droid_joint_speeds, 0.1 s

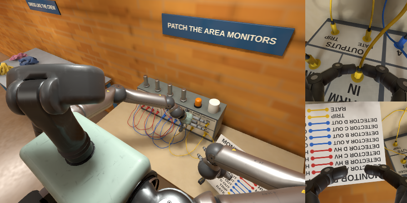R joints 93 54 -122 136 -66 -55 92, 460 -262 264, 57 -10 -81, 25 97 6, 26, tips 0 -23 129, 23 103 128, 0 21 131, -23 103 129. L joints 72 14 -101 66 -35 -25 43, 716 5 170, 54 -21 -81, 4 97 -22, 8, tips 0 18 130, 23 -96 135, 0 -7 130, -23 -95 135. Torso joints 928. Base. Camera 5 -287 1071, 56 48 -68, 59 -80 -9

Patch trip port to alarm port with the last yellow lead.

[0.00, 0.00, 0.00, 0.00, 0.01, 0.00, -0.01, 0.79, 0.000, 0.000, 0.000, 0.000, 0.000, 0.000, 0.000, 0.000, 0.000, 0.000, 0.000, 0.000, 0.01, -0.02, 0.01, -0.02, -0.02, 0.00, 0.01, 1.00, 0.000, -0.010, -0.003, 0.000, 0.013, 0.010, 0.000, 0.000, 0.000, 0.000, 0.016, 0.014, 0.000, 0.000, 0.000, 0.00]
